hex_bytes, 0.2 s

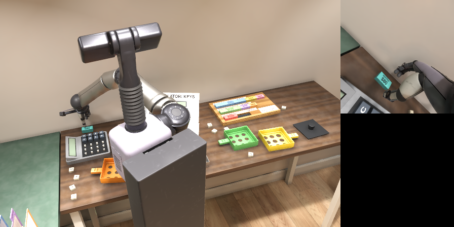R -468 918 1226, 0 100 -1, -19 1 98, 49, tips 13 8 105, 20 70 105, 5 70 106, -8 34 55. Base. Camera 995, -3 59 81, 100 5 0

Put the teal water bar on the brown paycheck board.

80480D83980080080062F800800800800800800800800800800800800800800800
